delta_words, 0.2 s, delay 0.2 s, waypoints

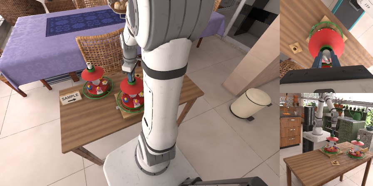R -48 491 496, -1 100 0, -32 0 -95, 26. Base. Head -31 52. Camera 740, 0 79 62, 100 0 0

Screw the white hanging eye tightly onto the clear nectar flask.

R right 1 down 1 away 1 cw 43 close 8 B501500500 E501500
